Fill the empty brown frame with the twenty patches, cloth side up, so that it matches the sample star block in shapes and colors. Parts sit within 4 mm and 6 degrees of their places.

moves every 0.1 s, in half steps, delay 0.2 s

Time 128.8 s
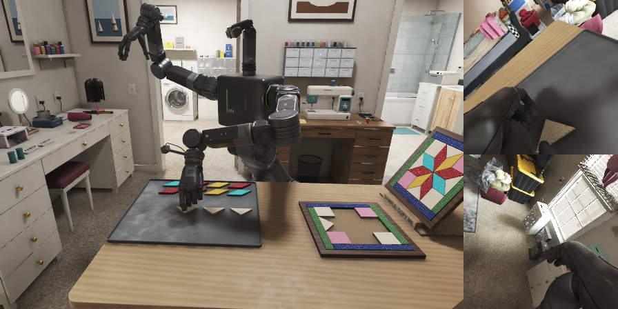C521 R391512591500600500433500426096t515488623i521606624m504606625r487607622l472604602e404526654 L466624454500600499505501600026t516482606i517425608m506457574r490460566l479461559e544559468

hold
L495508503502502501500
L489516503
L491520501
L496516499
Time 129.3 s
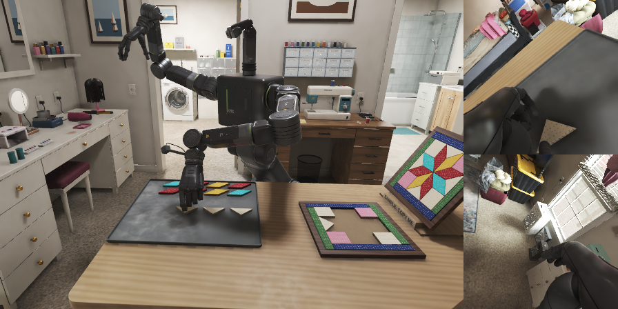C521 R391512591500600500433500426096t515488623i521606624m504606625r487607622l472604602e404526654 L465625454500600500505500600026t516482606i517425608m506457574r490460566l479461559e543560468

L503512499
L504510501
hold
hold
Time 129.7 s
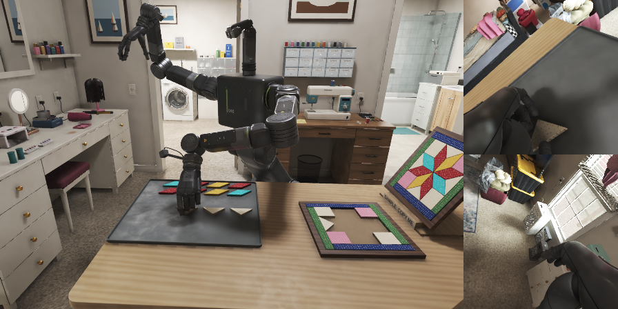C521 R391512591500600500433500426096t515488623i521606624m504606625r487607622l472604602e404526654 L464629454500600500505500600026t516482606i517425608m506457574r490460566l479461559e542562468

hold
Lt501495500i500505500
hold
Li501505500
Lt500502500i500501500
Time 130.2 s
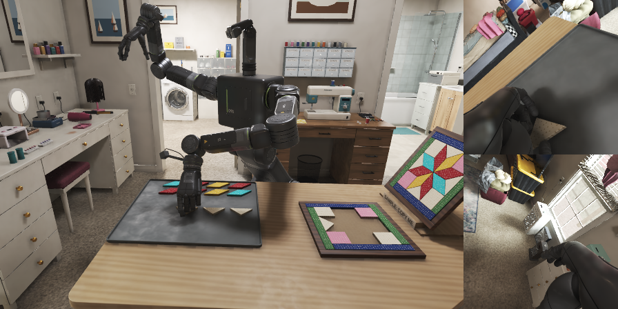C521 R391512591500600500433500426096t515488623i521606624m504606625r487607622l472604602e404526654 L464629454500600500505500600022t516479606i517428608m506457574r490460566l479461559e542562468

Lt500501499i500501499m500500499r500500499l500500499
Li500502499m500500498r500499498l500500498
Lm500500497
Lt500499500r500499498
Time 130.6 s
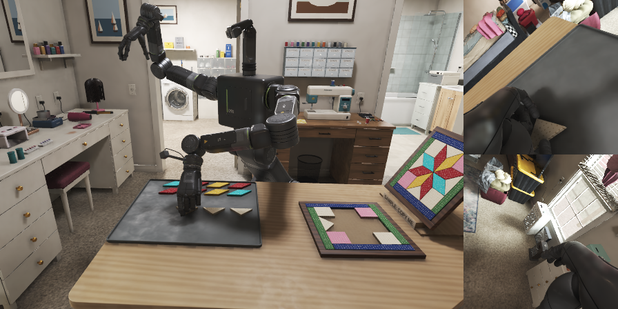C521 R391512591500600500433500426096t515488623i521606624m504606625r487607622l472604602e404526654 L464629454500600500505500600021t516480606i517430607m506457573r490460565l478461558e542562468

L502496501
L502492501r500500499l501500499
L502484501t500499500i500502500
L503474499
L508466496
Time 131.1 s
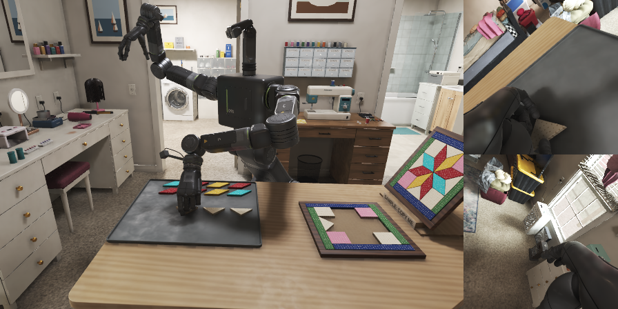C521 R391512591500600500433500426096t515488623i521606624m504606625r487607622l472604602e404526654 L464628454500600500505500600021t517479606i517430607m506457571r490459563l479461557e543562468

L520460492e519474494
L539458483e541472490
L563462474e564474489
L586472469e587482491
